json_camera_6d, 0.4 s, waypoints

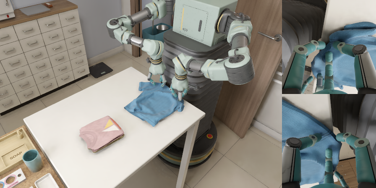R 107 -67 1283, 15 72 68, 99 -16 -4, 38, tips 0 -27 146, 23 13 147, -24 13 147. L 209 15 1186, 7 67 74, -7 74 -66, 20, tips 0 19 146, 15 -9 146, -15 -9 146. Base. Camera 1642, 0 -76 -65
{"right": {"position": [0.107, -0.067, 1.283], "rotation": [-0.076, -0.677, 0.732, 0.986, -0.159, -0.044], "gripper": 0.038, "thumb": [0.000, -0.027, 0.146], "index": [0.023, 0.013, 0.147], "middle": [-0.024, 0.013, 0.147]}, "left": {"position": [0.209, 0.015, 1.186], "rotation": [0.994, 0.006, -0.105, -0.075, 0.744, -0.664], "gripper": 0.020, "thumb": [0.000, 0.019, 0.146], "index": [0.015, -0.009, 0.146], "middle": [-0.015, -0.009, 0.146]}, "base": [0.000, 0.000, 0.000]}

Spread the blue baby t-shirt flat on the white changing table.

{"right": {"position": [0.103, -0.093, 1.259], "rotation": [-0.109, -0.664, 0.740, 0.986, -0.167, -0.004], "gripper": 0.039, "thumb": [0.000, -0.028, 0.147], "index": [0.023, 0.014, 0.147], "middle": [-0.023, 0.013, 0.147]}, "left": {"position": [0.206, -0.009, 1.160], "rotation": [0.992, 0.041, -0.120, -0.111, 0.731, -0.673], "gripper": 0.035, "thumb": [0.000, 0.027, 0.147], "index": [0.023, -0.013, 0.147], "middle": [-0.023, -0.014, 0.147]}, "base": [0.000, 0.000, 0.000]}
